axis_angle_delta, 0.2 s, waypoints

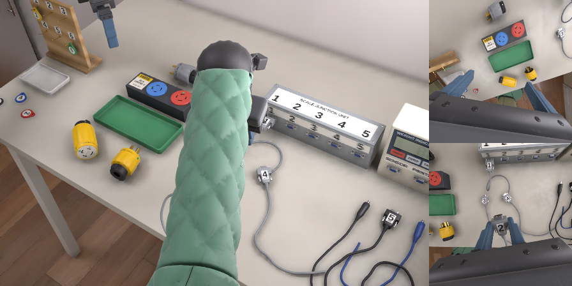R 836 -60 998, 18 19 -97, 73 -69 0, 31. L 668 296 1068, 0 0 -100, 0 -100 0, 110. Camera 608 -632 1659, 20 64 -74, 94 -35 -5

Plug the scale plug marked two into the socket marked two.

right position: 3.7 2.2 -0.1; rotation: -0.64 0.65 -0.42 1.7; gripper: 0.0
